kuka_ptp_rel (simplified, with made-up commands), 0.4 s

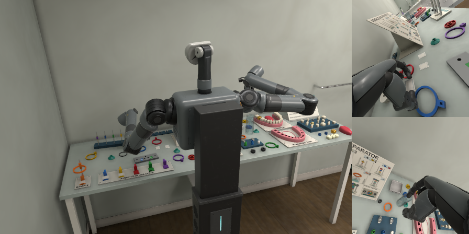R joints -41 76 47 140 65 -75 49, 420 -429 1182, 0 1 -100, 95 -32 0, 17, tips 17 23 124, 26 69 125, 6 44 75, -13 40 67. L joints 23 28 -5 81 64 -85 -63, 582 255 904, 0 -3 -100, -30 95 -2, 18, tips 17 -22 108, 26 -69 109, 6 -45 66, -13 -42 58. Torso joints 768. Base. Camera -1006 384 1754, 89 -21 -40, -24 -97 -4

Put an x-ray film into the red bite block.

R: PTP_REL {A1 0.26, A2 0.83, A3 -0.63, A4 -0.59, A5 -0.01, A6 0.37, A7 0.32}
R: GRIP(16.4)
L: PTP_REL {A1 0.55, A2 -0.04, A3 -0.14, A4 -1.10, A5 0.07, A6 0.14, A7 -0.39}
L: GRIP(13.8)
SET_base({forward -90.1, left -3.8, turn_left 5.08})
